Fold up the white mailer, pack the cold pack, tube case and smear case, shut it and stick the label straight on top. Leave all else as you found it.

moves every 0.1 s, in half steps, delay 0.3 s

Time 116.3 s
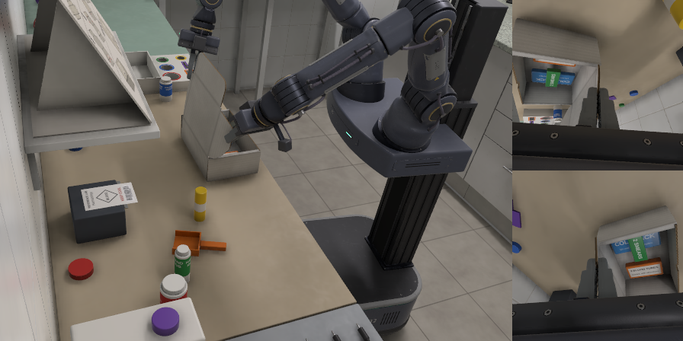C536 R475664577483593467598517496002e550577628 L505668510442575530438483423002e600573497

R529504486485574496500 L509504535513426508500e484498516
R529504483485572496500 L506504537514428510500e468508514
R527504482483570497500 L503504537512430511500e452512522
R524504482484566498500 L499502534511436512500e442516532
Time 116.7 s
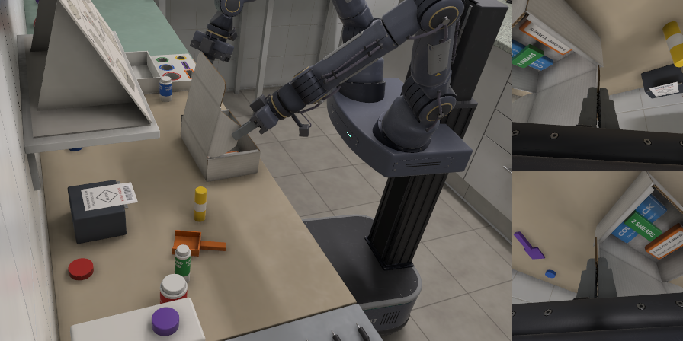C536 R481665575468590471581511443002e560570621 L508669516429571501489489401002e601570501

R522506486483554504500 L500504529508446516500
R522510490481544511500 L504510524504456521500
R526520499479526523500 L512518518496474529500
R527526508481510532500 L518524512487492535500
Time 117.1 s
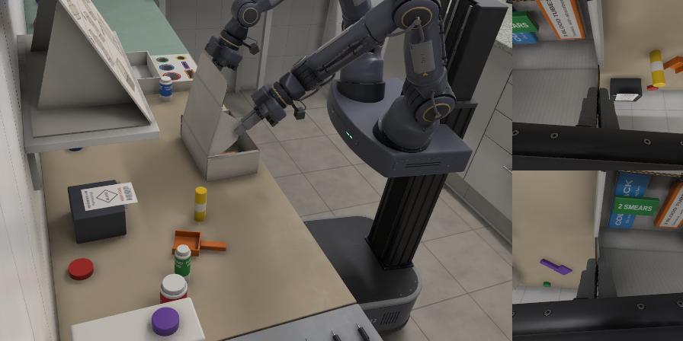C536 R486666572456587479547502412002e570569608 L508671523430566472535498406002e590573507

R526530514484500537500 L518528509481500537500
R523532513485496539500 L516530506479502538500
R521532513487496538500 L515530504481502537500
R516528509489496531500 L512524504484502530500
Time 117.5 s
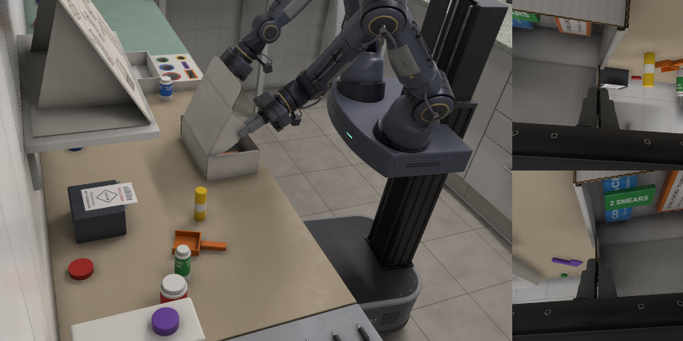C536 R491671572437573473537498407002e573567608 L511676526420545461545502410002e576582511

R509516503493498519500 L508512502489502519500
hold
R502500499
hold
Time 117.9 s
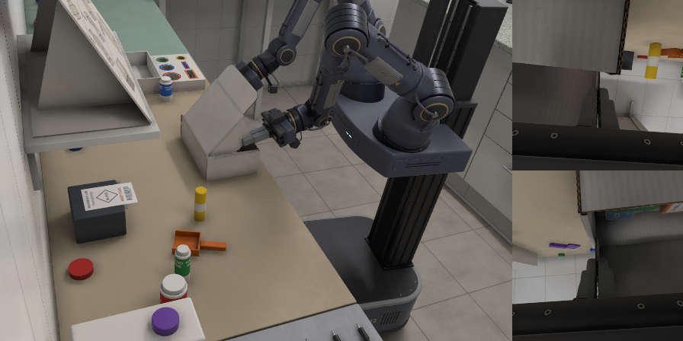C536 R494677574423554466539499408002e564572608 L514681526412523460542502409002e562597517

hold
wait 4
R500500500500498500512 L499498498499498503500
R503498501
R516488506 L499498498
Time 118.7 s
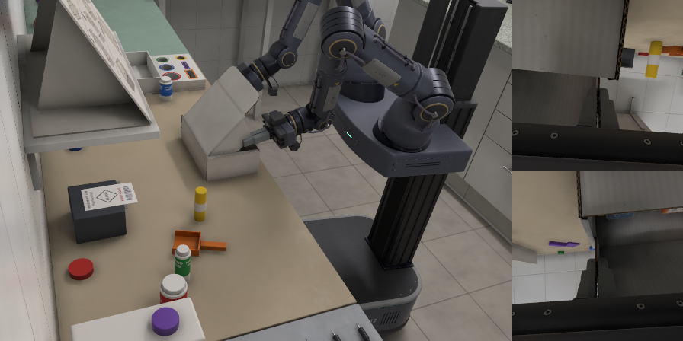C536 R494677574423554466539499408002e564572608 L514681526411523460542501409002e562597517

R532474515503498498516 L502498499498498501500
R538460532514490496500
R532450548527480494507
R519446554542468491500 L501498502
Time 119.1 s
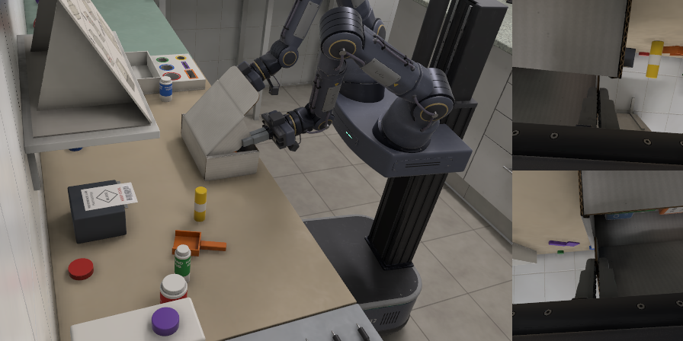C536 R497675576424555466541500409018e567570610 L513681526412523459542501409002e562597517

R510444551553458489509
R504442528553452486500
R503442505551450483509
R503438486552448480500
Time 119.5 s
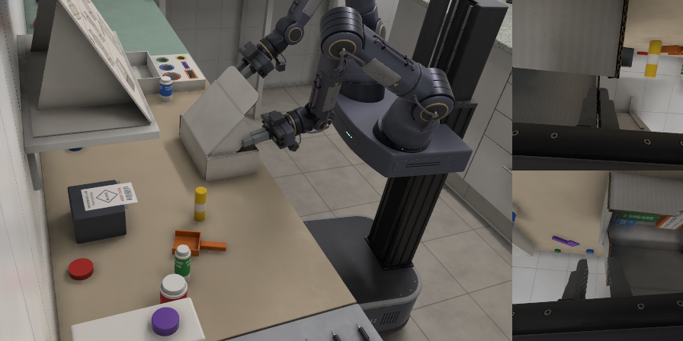C536 R501664586434568468560521422034e580560625 L513681526412522459543501410002e562597517

R504440478552448480507
R507448464546448479500e482506481
R507458450542446477503
R508476425537446476500
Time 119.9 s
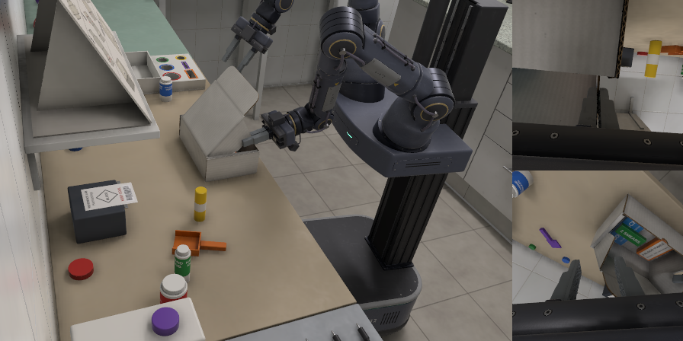C536 R501652584455586476586534461050e584558632 L513681526412523459543501410002e562597517

R506494412529450476500
R506506400524452474500
R506508400521454474504
R506508397519454475500
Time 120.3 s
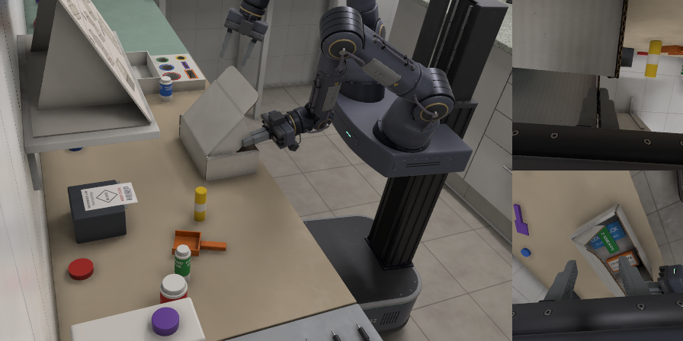C536 R502646570478597487597523504053e575562621 L513681526412523459543501410002e562597517

R504510406519458478500
R501524444510474486500
R500538478504490495500
R505540504
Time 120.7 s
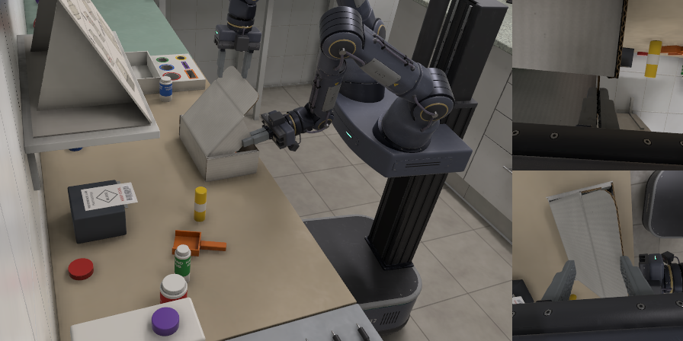C536 R503648549498600499593502537057e562576602 L513681526412523459543501410002e562597517

R514540507
R516544509e507494500
R513548508e505498497
R506546506e499504496
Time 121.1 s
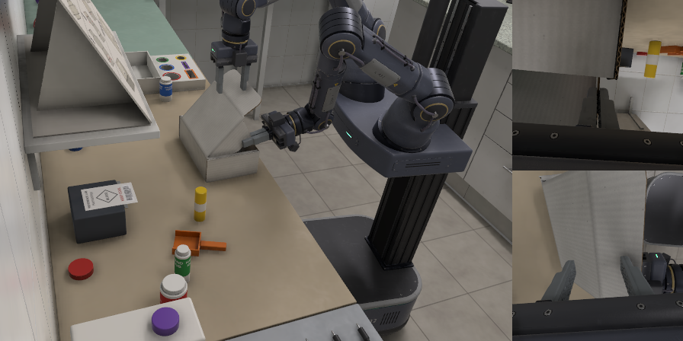C536 R504656547501600501591499542057e559580599 L513681526412522458543501410002e562597517

R498542501e493512493
R489538495
R483532492
R480524492
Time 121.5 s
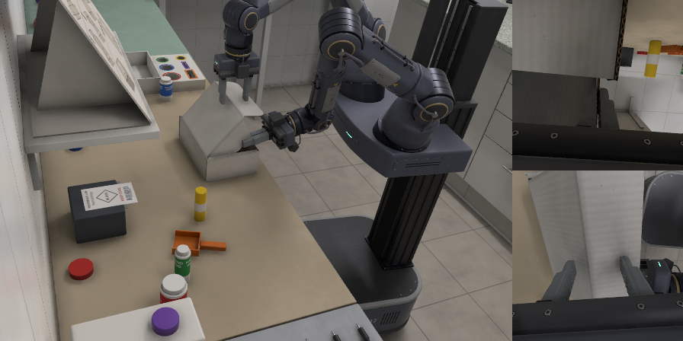C536 R505664548501600501591499542057e559581598 L513681526412522458543501410002e561598517

R480518492500500500500
R492514498504500488500
R505510504509502477500
R513500508
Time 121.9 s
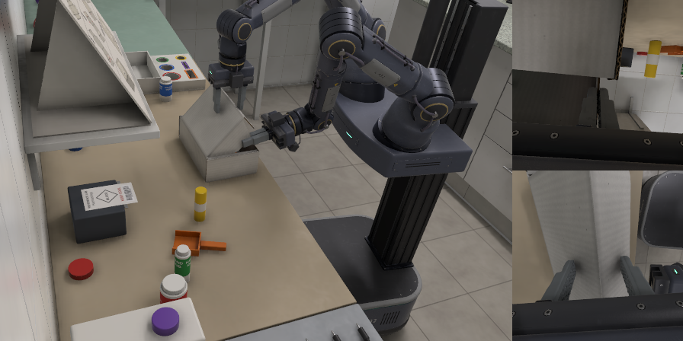C536 R502669546502600501591498542058e556586595 L513681526412523458543501410002e562597517

R516498509501502497500 L501496502499500503510
R516498509499500503500
hold
hold
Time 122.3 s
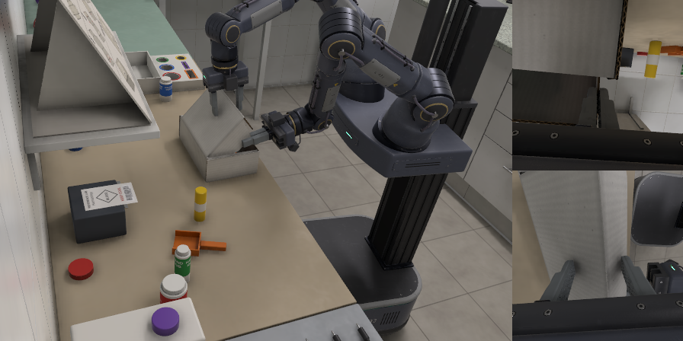C536 R503670546511599504590488541059e553589594 L513681526412522459542501409002e562597517

L504500502
L521496510
L540488514499502496507e506492498
L553474493497506481500
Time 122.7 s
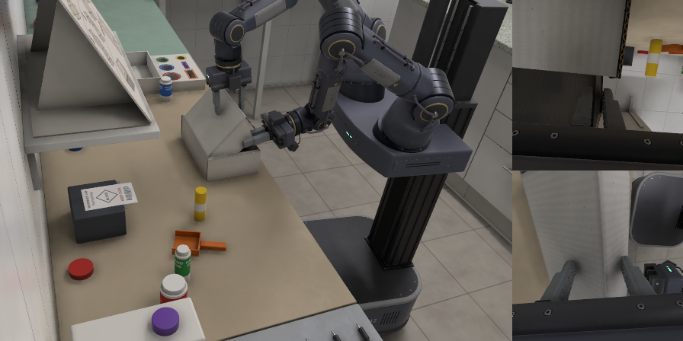C536 R504670547510599505590489541059e554588594 L513681526412522458543502410012e562597517

L553464467493514461511
L532464450492524452500e643382426
L507472445491532451500e659398432
L482482447491540451512e644428452
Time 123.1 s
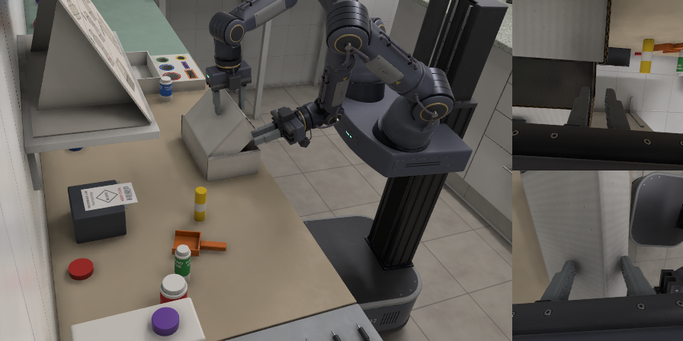C536 R504670547510599505590489542058e554588594 L522676525413533462538494408031e571586513

L462490453492546452500e608452474
L450496457494550456512
L444500463496554457500
L438500465496558457510
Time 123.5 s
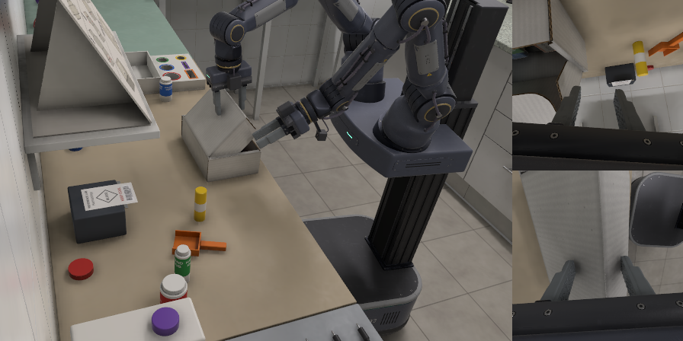C536 R504670547510599505590489541058e554589594 L521672514421557478512480403042e594572503

L424506483497564463500
L407512502500570471507
L398524520506568479500
L393528538511564491507
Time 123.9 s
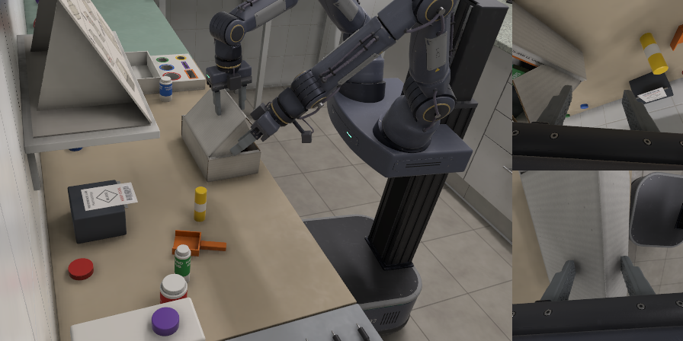C536 R504670547510599505590488541058e553589594 L508672506438578504468479407064e599568506

L399528546512558497500
L407526545510550501500
L430518535508536502500
L463508520506520501500
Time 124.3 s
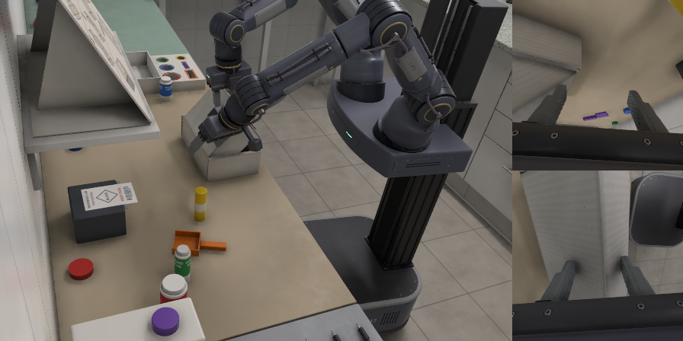C536 R504670547511599505590488541058e554588594 L484679512459584537423490437079e574589502

hold
hold
hold
R501500504498502501500 L486526522501504502500
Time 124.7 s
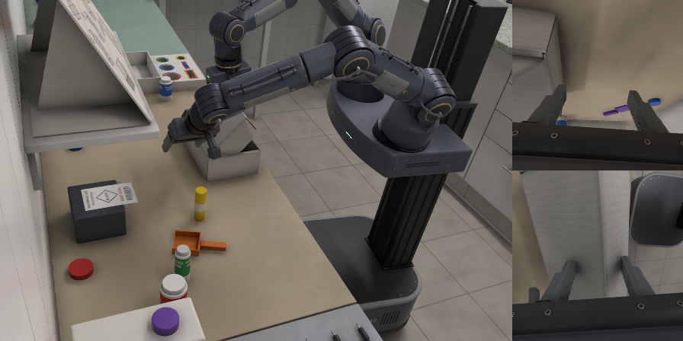C536 R504670547511599505590488542058e554588594 L474681516467582546413493451079e565602502

R499500506499502503500 L473552542501508502500
L473564549502508499500
R499500506 L486554543501504497500
L507532532503506493500
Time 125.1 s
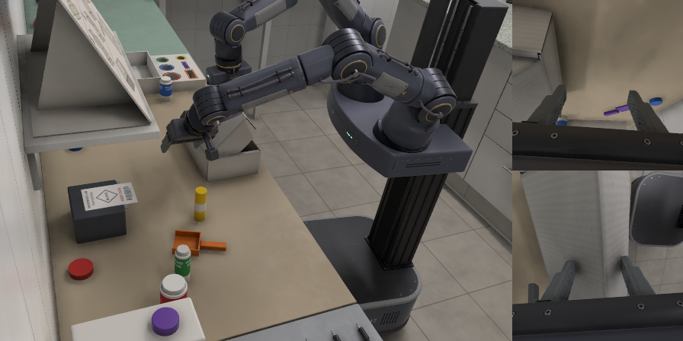C536 R504670547510599504591489541058e554588595 L471687520468582548412492453079e562607504

L523510523505508489500
R498510504499502503500 L522498512504506492500
R495518503498502504500 L511498505
R498526504495500511500 L505498504500500500503
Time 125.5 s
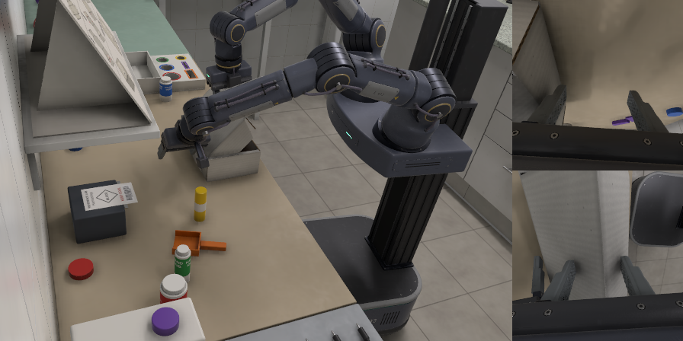C536 R504670547510599505591489541058e554588595 L471694526474582551410498457079e558614506

R502530506492500517500 L502498503500500500503
R506530506489500527500 L502498503500500500503
R507532507488502532500 L502498503500500500503
R510530508486502533500
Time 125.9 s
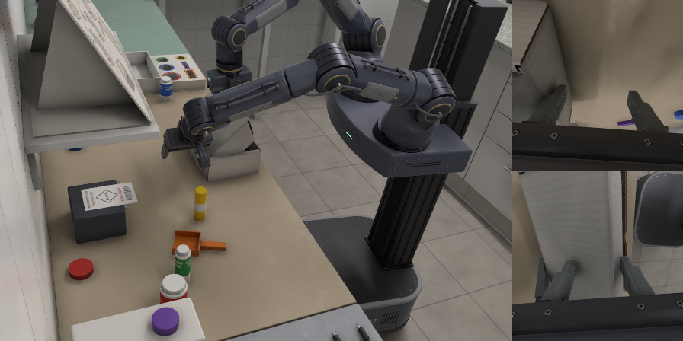C536 R504673547506600502591494541058e554587595 L472694527475582552409499458078e558614506

R512526507487500531500
R513524508486500529500
R513518508487500528500
R509510506
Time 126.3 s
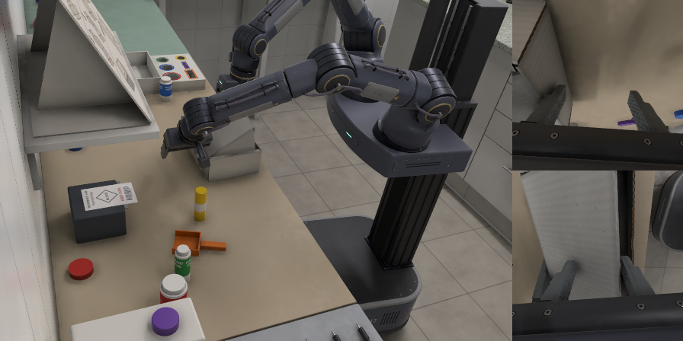C536 R506680548482598492589519540058e563578597 L472694527475582552409499458080e558614506

R505504504
R501502502500502500500
hold
hold
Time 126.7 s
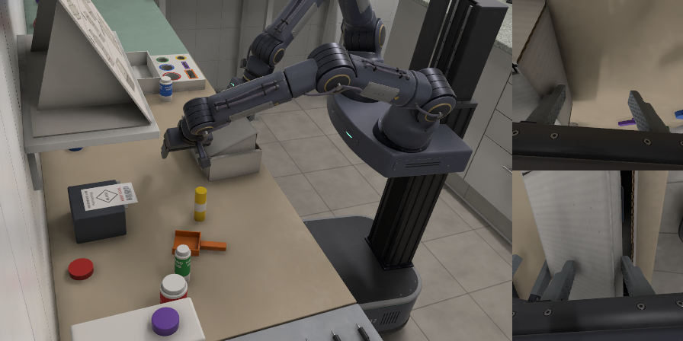C536 R507683549470594487586533539058e568575597 L473694527475582552409499458081e558614506

hold
R509502506506500484518
R516504509512500468526e463522506
R518508509516500463500e456530498
R516510509516500466500e458534492 L503496501
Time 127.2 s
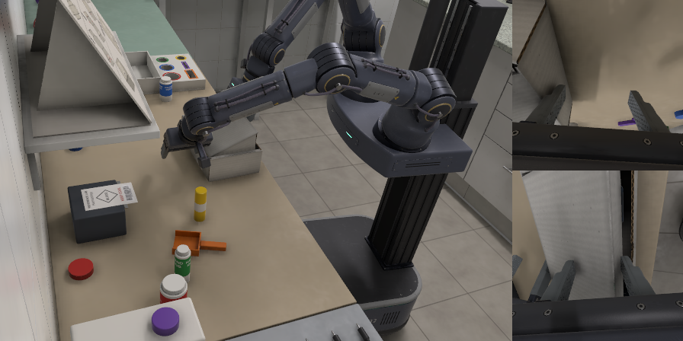C536 R507683549470595487586532539059e567575597 L472694527475582552409499458081e558614506

R512518507513500472500e460536491 L504486492
R505522504508500480500e467536491 L508474483
R503522501e477526491 L509462474498498501500
R501518502e487518492 L511456473499498503500
